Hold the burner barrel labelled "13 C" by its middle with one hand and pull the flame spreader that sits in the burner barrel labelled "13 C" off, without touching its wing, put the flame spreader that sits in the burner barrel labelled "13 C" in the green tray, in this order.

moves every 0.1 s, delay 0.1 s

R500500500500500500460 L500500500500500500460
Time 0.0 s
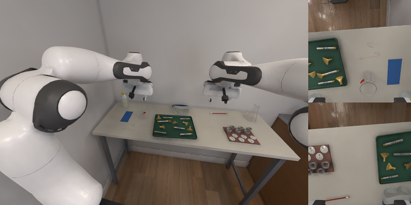C531 R604597418500600500403500523080e606542298 L478600432500600500403500523080e436536320

R496502501501499501460 L506503503500500500460
R489504503503498502460 L514509509500501500460
R484506504505496503460 L524516514500506500500
R482505505508494504477 L530521518500511500460
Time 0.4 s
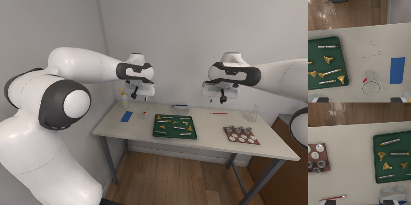C531 R601599419498600503402497521044e606542297 L482603435500600500403500525062e437537322

R483505505510493505500 L534523519500515500500
R483505505510492506500 L533524519500517500500
R483505504510492506500 L529523518501517500500
R484504504510493505500 L527523517501517499500
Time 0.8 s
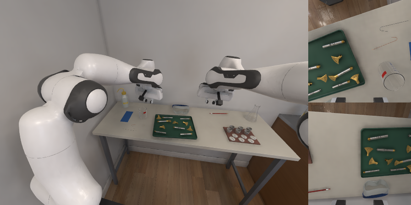C531 R593601421489598516401487508032e605541293 L496613443500600499412500547032e444542335

R484504504510493505500 L526522515500517499500
R483506505510492506500 L525523515500517500500
R483505504510492506500 L523523513501517500500
R483505504510493506500 L521522512501517499500
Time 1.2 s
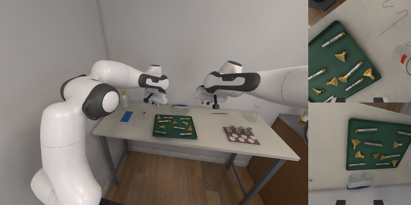C531 R585603423478593528403479494032e604539290 L508623450500600499428500569032e450549346

R484505504510493506500 L518522511501516499500
R484505505510492506500 L516523511501516500500
R483504504510492506500 L515523509500517500500
R483505504510493505500 L514523508500517500500
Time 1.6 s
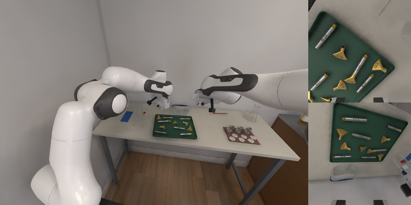C531 R578605425465585539407472478032e604539290 L516633455500600500449500586032e454555354

R483506504510493505500 L511523507501517500500
R483505504509493506500 L510522505501517499500
R484505504509493506500 L508523505500516499500
R483505504510493505500 L506524504500516500500
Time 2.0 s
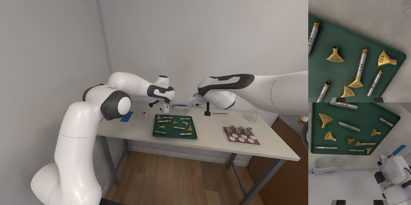C531 R570607427453576546413468463032e603540291 L521643458500600500474500597032e457562359

R484505504508494505500 L504523503500514500500
R484505504505496504500 L503521501500509500500
R489504503503498502500 L501516501500504500500
hold
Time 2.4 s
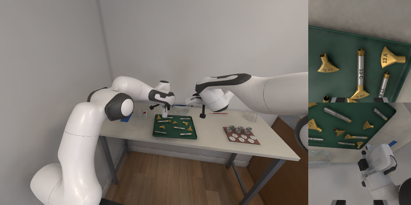C531 R563610428445567550418468453032e602541294 L522653459499600499492501600032e458567363

R499499500 L500500500501500499500
hold
L499501500500500500500
hold
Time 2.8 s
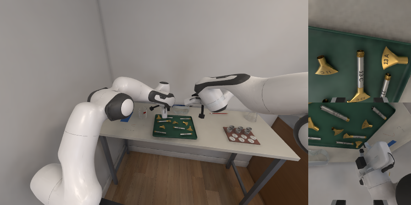C531 R562610429445567550418468452032e602541294 L523654459500600500493500600032e458567364

L501504501
L502513502
L502524501
L500532501
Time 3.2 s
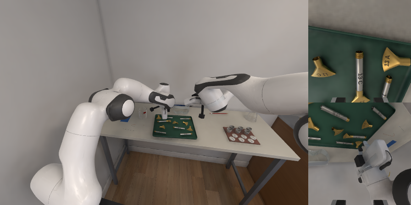C531 R562610429445567550418468452032e602541294 L523658459500600500492500600032e459569365

L500530500
L500521500
L501511500500500500500
L501506500
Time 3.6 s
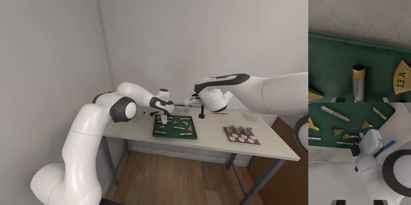C531 R562610429445567550418468452032e602541295 L523669460500600500492500600032e460573368

hold
hold
L500500500500500500468
hold
hold
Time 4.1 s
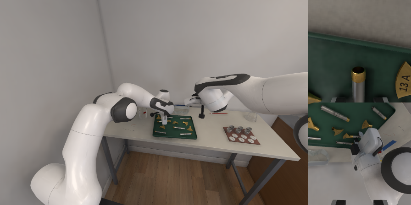C531 R562610429445567550418468452032e602541294 L523670460500600500492500600032e460574368

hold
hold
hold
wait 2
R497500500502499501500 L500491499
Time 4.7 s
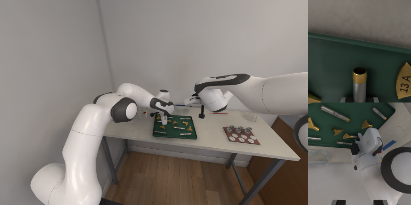C531 R562610429445567550418468452032e602541294 L523671460500600500492500600012e460574368

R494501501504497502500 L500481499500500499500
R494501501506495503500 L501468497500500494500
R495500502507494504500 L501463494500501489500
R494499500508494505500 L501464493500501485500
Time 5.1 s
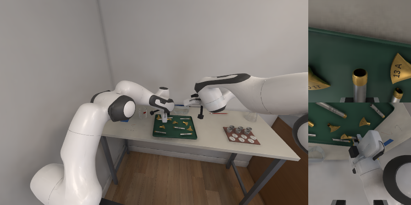C531 R560610429441562551421468447032e602541295 L523663459504600500493500600013e458570366

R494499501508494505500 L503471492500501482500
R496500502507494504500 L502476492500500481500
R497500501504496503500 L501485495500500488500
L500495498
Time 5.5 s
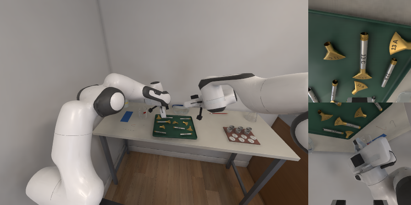C531 R558610429432552552429470436032e603542297 L524649455528596501494501600000e449560361

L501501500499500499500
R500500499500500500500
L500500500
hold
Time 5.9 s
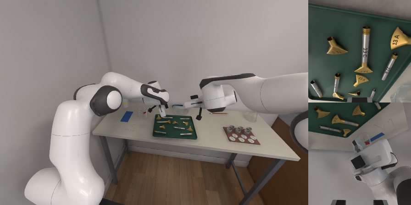C531 R558610429430550551430470435032e603542297 L525648455532595501494501600000e448559360

hold
L497506502500500504532
L495513504500500509500
L495519504500501513500
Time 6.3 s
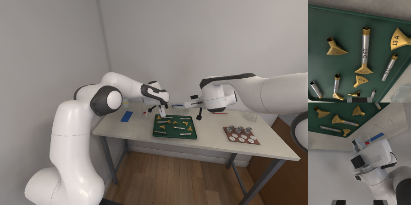C531 R558610429431550551430470435032e603542297 L524648455530595501494501600000e448560361

L495520504500501516500
L496522503500500516500
L497524502500500515500
L497527501500500509500
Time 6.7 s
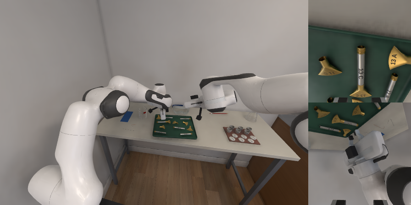C531 R558610429431550551430470435032e603542297 L522658457508600500495501600032e455565364

L499527501
L499522500501500501500
R500500500 L501514500
L501507500
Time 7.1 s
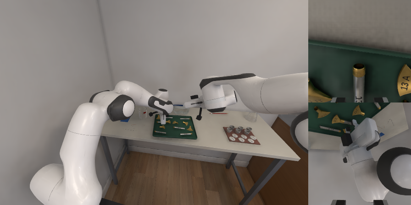C531 R558610429431550551430470435032e603542297 L521669457500600500495500600032e459571366

L499504501500500500500
hold
L500501500
L500501500500500500468
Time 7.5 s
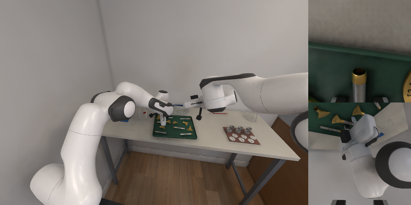C531 R558610429431550551430470435032e603542297 L521671457500600500495500600032e459572367

hold
hold
hold
hold
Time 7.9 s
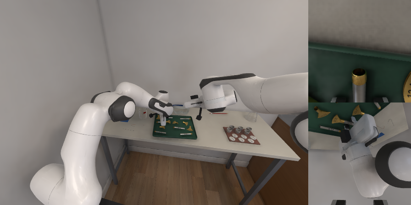C531 R558610429431550551430470435032e603542297 L521671457500600500495500600031e459572367

hold
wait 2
R498500501501499501500 L500491500
R496500502503497502500 L500480499500500499500
R496500503504495503500 L501468497500501494500
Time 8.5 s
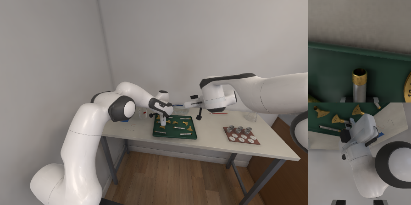C531 R557610429430550551431470434032e603542297 L521670457500600500495500600012e459571367

R496499503505494503500 L502463495499501488500
R496499502506494504500 L502465494498502484500
R496500501506494504500 L503470493498502482500
R496501502505495504500 L504474492498502482500
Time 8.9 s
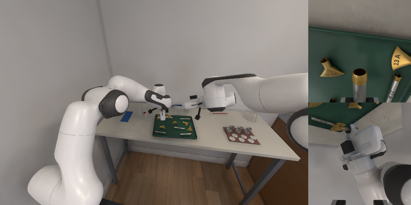C531 R555609431423542549438473426032e604543300 L522655455515599499497501600012e452563362

R496499502505495504500 L504475491499502482500
R496499501506494504500 L504476491499502481500
R496500501506494504500 L504477491498502481500
R496500502505494504500 L504478490498502481500
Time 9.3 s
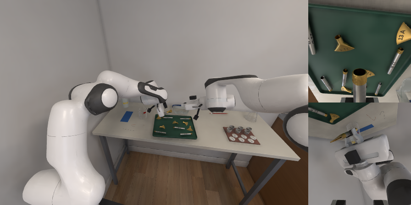C531 R554610431417534545446476419032e605545302 L524644451542591497501502600012e444556358

R496499501505494504500 L504479489498502481500
R496500501506494504500 L505480489498502482500
R496500501506494504500 L505481489498502482500
R496500501505494504500 L505481489498502481500
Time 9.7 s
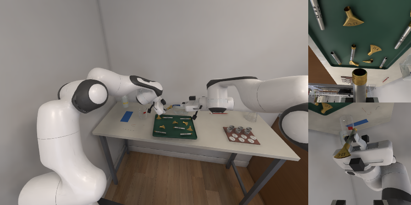C531 R551609432412525539456481412032e607547306 L526634447565576494505504600012e436552355

R495500501505494504500 L505482489499502481500
R495500501505494504500 L506484490499502481500
R496499501505494505500 L506485490498502481500
R496499501506494504500 L505487490498503481500
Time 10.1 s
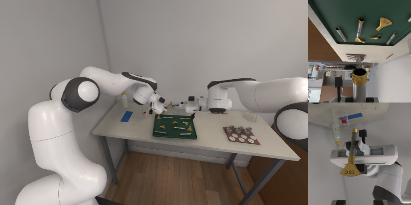C531 R549609432407518533464485408032e609549309 L528627442581558492508503600012e430551354

R495500501506494504500 L506487491498503481500
R495499501505494504500 L506488492498502482500
R495501501505494504500 L506490492499502482500
R495500500506494504500 L506492492499502481500
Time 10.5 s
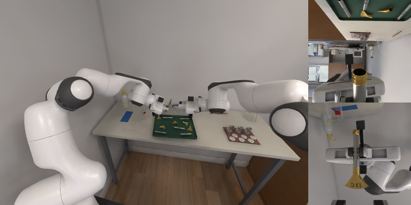C531 R547609433404509526474492404032e610552314 L530621438594533488512503599012e424553356

R494500500505494504500 L507493494498502482500
R494499501504496503500 L507494495498502485500
R494500501503497502500 L508496496499502490500
L505499498500501495500
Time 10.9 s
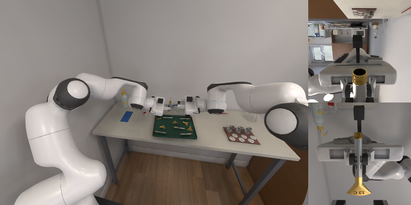C531 R545609433401501517483499401032e611556318 L534617435599505485515500599012e418559361

R500501500500500501500 L502500500500500498500
R500499500
hold
R498500500
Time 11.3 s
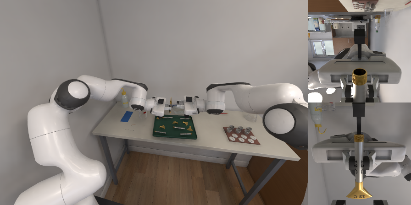C531 R544609433401500516484500401032e612557319 L535617435599500484516500599012e417561363

R488499501
R477499503500501499500
R473500504
R478500504
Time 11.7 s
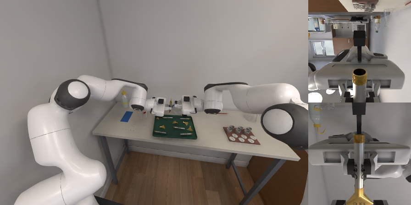C531 R538609434401500516484500401032e610557319 L535617434599500484516500599012e417561363

R487501503 L500500500
R493499501
hold
hold
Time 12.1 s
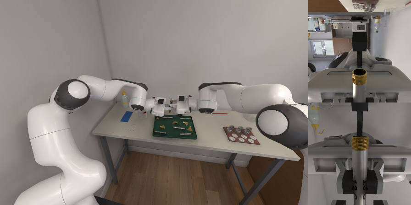C531 R532609435401501516484500401032e608559321 L535617435599500484516500599012e417561363

R500500500500500500468
R500500500
hold
hold
hold
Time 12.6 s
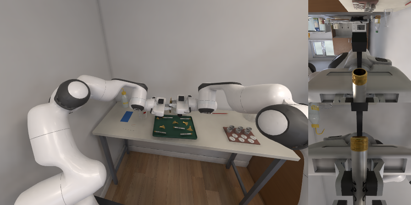C531 R531609435401501516484500401018e608559321 L535617434599500484516500599012e417561363

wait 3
R500498500
R500495500
R500489500
R500485500
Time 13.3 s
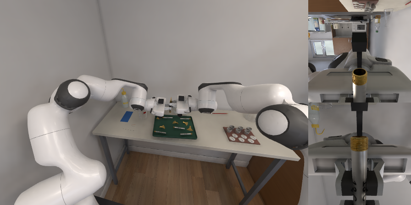C531 R532608435401501516484500401014e607558321 L535617434599500484516500599012e417560363

R499484499
R500489500
R500495500
hold
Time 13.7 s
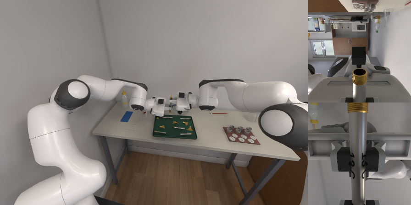C531 R531602435401501516484500401014e607556319 L535617435599500484516500599012e417561363

R500499500
hold
hold
hold
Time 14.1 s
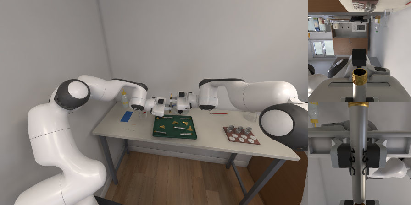C531 R531601435401501516484500401014e607556319 L535617434599500484516500599012e417561363

R508501499500500496500 L489501502500500502500
R515502497499500492500 L479501504500500504500
R516502496497501487500 L473502507501499508500
R512506497496501484500 L474504509501499513500
R510507497497500482500 L475504509501498515500
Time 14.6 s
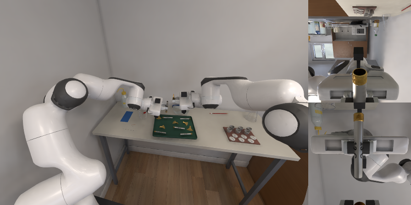C531 R536602434402512517483500401014e607554315 L528618436599507485515501599012e416557359

R509509497497500482500 L478505510501498516500
R508510497496501482500 L481505510501498516500
R507511498496501482500 L482506511501498516500
R506514498497500481500 L483506510501498516500
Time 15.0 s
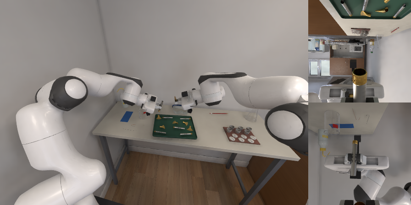C531 R540605433408535516482499402014e605551312 L518620440595527487512503599012e419551353

R506515497497500481500 L484506511501498516500
R505516497496501482500 L485506512501498515500
R505517497496501482500 L486507512501498515500
R504520497497500482500 L487507512501498516500
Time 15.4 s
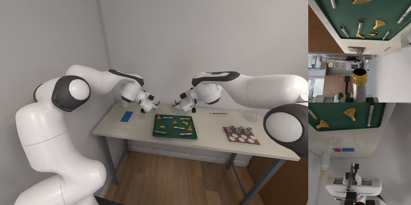C531 R544612431424563514481499402014e602550311 L510623446585551491508504600012e423549350

R503520497497500482500 L488507512501498516500
R503522497496500482500 L489507512501498516500
R503523498496501482500 L489507512501498515500
R502524498497501482500 L490507512501498516500
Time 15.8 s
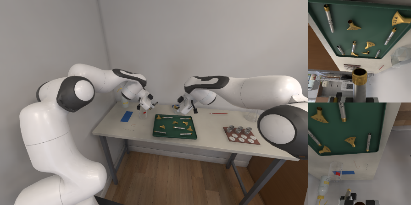C531 R546622430444582510480498402014e599551311 L504626451571570494504505600012e427549350

R501525497497500482500 L491508512501498516500
R501527497496500482500 L492508511501499515500
R501527498496501482500 L493507511501499515500
R501529497496500481500 L493507511501498516500
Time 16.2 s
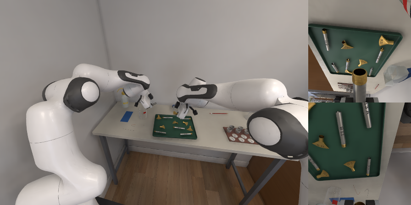C531 R547632429468595506479499402014e594554314 L499629456552585496500505600012e430550353

R501530497496500481500 L494506510501498516500
R501530498496500482500 L495506510501498516500
R501532498496500482500 L495507509501498516500
R500538498497501483500 L496506508501499516500
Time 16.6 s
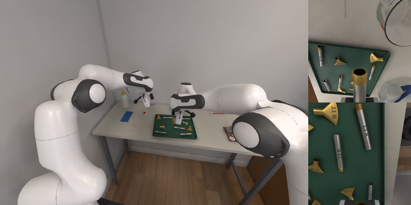C531 R547645428495600500478499402014e587560319 L496632461531595498496503600012e434553356

R499542498497500485500 L496504507501499515500
R500540498498500491500 L498504505500499513500
R500533499499500496500 L498504504500499510500
R499523499e493509504 L499503503500499508500
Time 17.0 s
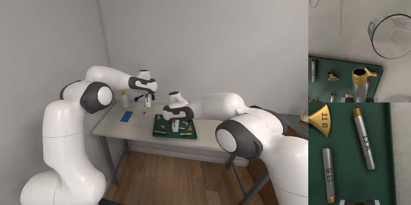C531 R548662428516599496477500403014e580569325 L494634464509600500493501600012e439556359

R498517499 L499502503500500505500
R500510499 L500502502500500503500
R501506500500500500512 L500502503
R500503500
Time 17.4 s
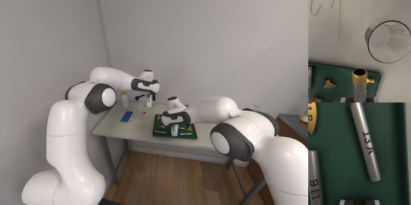C531 R547670427517598496477500403014e578572326 L494635466500600500492500600012e442558361

hold
hold
hold
hold
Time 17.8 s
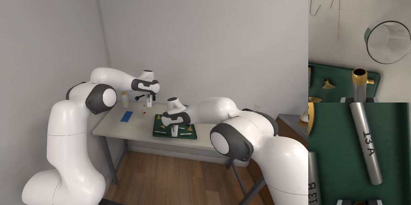C531 R547671427518598496478500403026e578573327 L494635466500600500492500600012e442558361

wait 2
R500491500 L503501499
R501482500 L506501498
R505472499 L510502497
R512469497 L514503497
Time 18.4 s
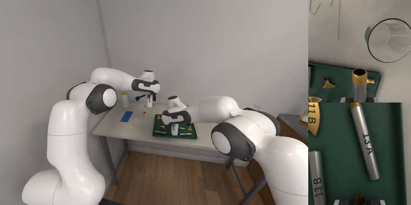C531 R548666428517598496478500403026e579571326 L495635466500600500492500600012e442559361

R521466496 L521507495
R527467494 L526510494
R531469492 L531517492
R532472492 L534522492
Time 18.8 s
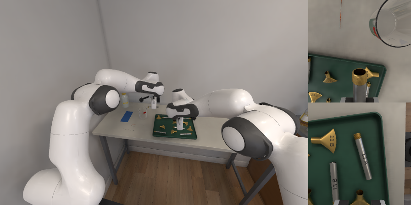C531 R556652426517598496478500403026e583562320 L504638464500600500492500600012e445561362

R529478493 L533529492
R522484495 L528534494
R511492497 L520539495
L515541496
